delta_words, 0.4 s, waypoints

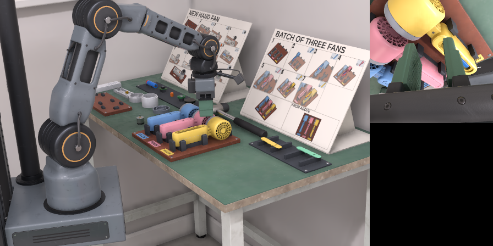R 29 582 1675, 0 100 0, -2 0 -100, 30. Base. Camera 688, -2 35 94, 100 6 0

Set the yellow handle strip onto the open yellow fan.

R right 72 down 2 near 24 cw 26 B500500500
